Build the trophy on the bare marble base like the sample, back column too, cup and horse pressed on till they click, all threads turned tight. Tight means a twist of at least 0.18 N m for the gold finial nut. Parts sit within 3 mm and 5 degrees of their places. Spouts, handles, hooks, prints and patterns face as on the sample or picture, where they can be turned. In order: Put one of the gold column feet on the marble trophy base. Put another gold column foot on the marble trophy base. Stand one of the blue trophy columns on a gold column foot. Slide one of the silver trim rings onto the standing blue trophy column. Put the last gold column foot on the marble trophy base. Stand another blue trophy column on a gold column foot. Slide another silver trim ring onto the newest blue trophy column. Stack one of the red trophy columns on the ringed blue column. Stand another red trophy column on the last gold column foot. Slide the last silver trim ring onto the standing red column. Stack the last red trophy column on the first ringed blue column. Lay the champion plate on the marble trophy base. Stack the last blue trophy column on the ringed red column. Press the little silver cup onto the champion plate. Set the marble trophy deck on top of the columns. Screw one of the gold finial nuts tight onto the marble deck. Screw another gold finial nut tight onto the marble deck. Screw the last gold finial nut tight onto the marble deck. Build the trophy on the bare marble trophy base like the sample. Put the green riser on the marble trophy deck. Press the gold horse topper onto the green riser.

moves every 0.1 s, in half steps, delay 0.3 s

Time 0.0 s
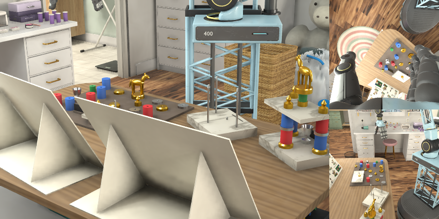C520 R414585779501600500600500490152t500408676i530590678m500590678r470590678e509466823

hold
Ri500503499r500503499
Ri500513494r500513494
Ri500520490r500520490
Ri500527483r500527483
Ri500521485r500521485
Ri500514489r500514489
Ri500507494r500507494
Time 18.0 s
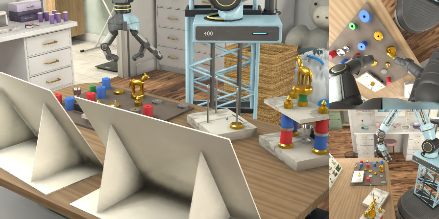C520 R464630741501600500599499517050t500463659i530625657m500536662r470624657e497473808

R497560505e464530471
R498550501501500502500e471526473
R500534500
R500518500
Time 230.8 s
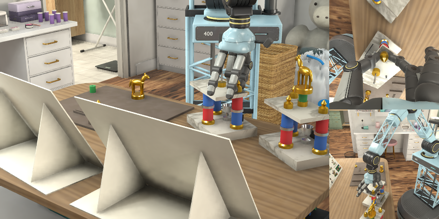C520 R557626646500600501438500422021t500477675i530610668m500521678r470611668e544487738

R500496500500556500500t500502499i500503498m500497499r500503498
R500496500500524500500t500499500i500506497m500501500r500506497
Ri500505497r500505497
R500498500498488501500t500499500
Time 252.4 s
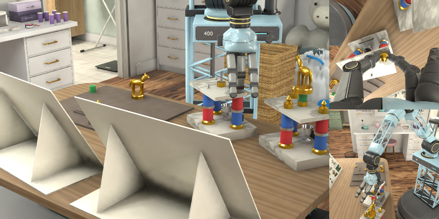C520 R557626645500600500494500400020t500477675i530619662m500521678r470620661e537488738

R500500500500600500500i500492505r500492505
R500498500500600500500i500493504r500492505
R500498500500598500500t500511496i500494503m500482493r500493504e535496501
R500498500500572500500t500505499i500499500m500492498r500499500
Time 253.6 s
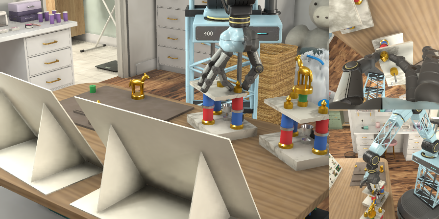C520 R557626645501600501401501484024t500476675i530607670m500523678r470607670e553486738

R500502500500398500500t500499501i500512491r500512491e452510500
R500500500500400500500t500501501i500516487m500498501r500515488
R498500501500400500500t500504501m500495500
R498502501500416500500m500494500
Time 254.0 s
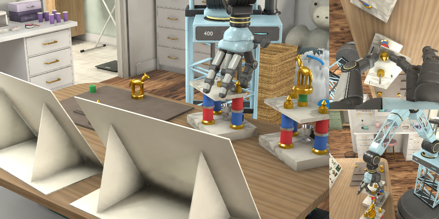C520 R557626645500600500436500424028t500473675i530609669m500524677r470610669e546486738

R500504500500450500500t500505500m500494500
R500504500500480500500t500502499i500501500m500496499
Rt500507497i500498503m500489495r500496504
R500502500500518500500t500513495i500493506m500481492r500493506
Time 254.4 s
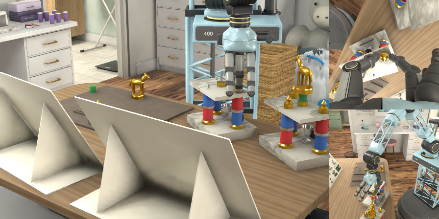C520 R557626645500600500499500400024t500475676i530624657m500522679r470624658e537488738

R500500500502556499500t500514495i500492507m500478491r500493506
R500500500500586500500t500514495i500490508m500478491r500492506e531492499
R500498500500598500500i500494505r500492506
R500498500500600500500i500494504r500492506
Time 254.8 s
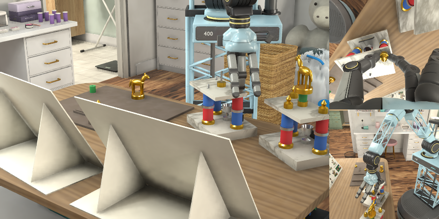C520 R557626645500600500504500400020t500477675i530622660m500520678r470621660e536489738

R500498500500600500500r500492505
R500498500500600500500i500497502r500492505
R500498500500600500500i500495503r500493504
R500498500500598500500r500493504
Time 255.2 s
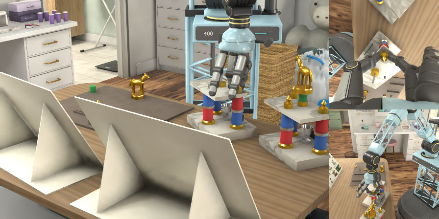C520 R557626645500600500442501418020t500477675i530610669m500520678r470612667e544487738

R500498500500574500500
R500498500500536500500i500497501r500495502
hold
Ri500497502r500496501
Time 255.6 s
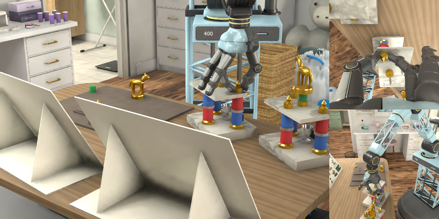C520 R557626645500600500403501476020t500477675i530605672m500520678r470603673e553486738

Ri500495502r500496501
hold
hold
Rt500510497m500484494
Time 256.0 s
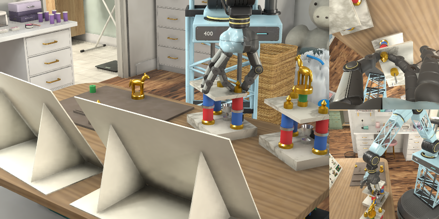C520 R557626645501600500400501492020t500477675i530602674m500520678r470596675e555486738

R501498502t500503499i500501500m500495498r500501500
Rt500499500i500502500m500501500
R500498503501494502500
R500498503501460502500t500499500e479500503
R501500502500422500500t500499500m500500499
R498500501500402500500t500496500i500501499m500503500r500502499
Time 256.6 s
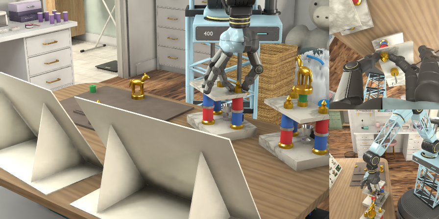C520 R557626645500600500400500492023t500476676i530599675m500523678r470595676e555486738

R500500500500400500500t500497500m500503500
R500500500500418500500t500503500i500526482m500496500r500529481
R500504500500456500500
R500504500
